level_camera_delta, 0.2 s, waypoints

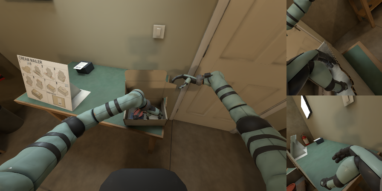R 209 400 455, -84 41 -34, -38 0 93, 55, tips 13 5 104, 17 73 105, 3 73 105. L 62 527 285, 1 100 0, -100 1 0, 52, tips 13 -7 105, 18 -72 106, 4 -72 105. Base. Head 0 40. Camera 555, 0 74 67, 100 0 0

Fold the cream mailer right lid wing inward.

R483500501501500500499t500500500i500500500m500500500 L500507500500500500501t500500500m500500500 B500500500
